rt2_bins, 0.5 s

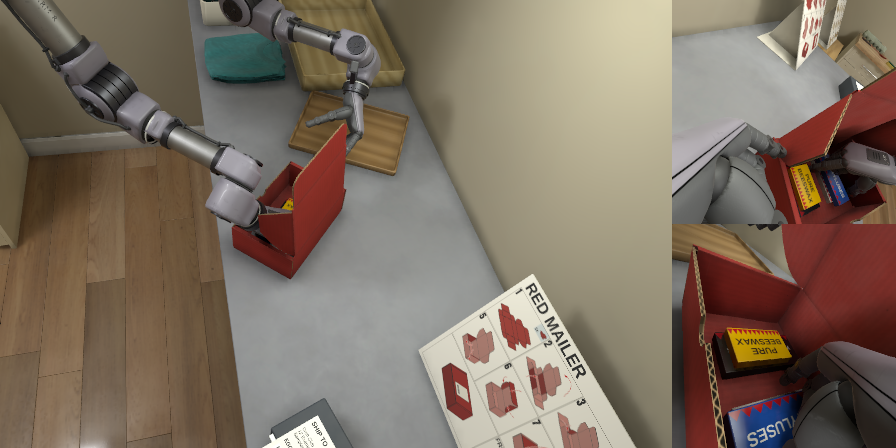R 562 -118 14, -2 5 -100, 72 70 1, 68, tips 15 -11 123, 25 99 126, 5 44 74, -11 40 66, -27 37 60. L 550 98 141, -42 -81 -41, -87 23 43, 71, tips 15 12 123, 26 -105 125, 5 -44 74, -11 -40 66, -27 -38 59. Base. Camera 891 -690 986, -20 57 -80, 87 48 12

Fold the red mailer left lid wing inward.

0 128 128 128 128 128 128 115 129 128 128 128 128 128 128 128 128 128 128 128 128 128 128 121 88 126 104 115 154 70 128 128 128 128 128 128 128 128 128 128 128 128 128 128 128 128 128 128
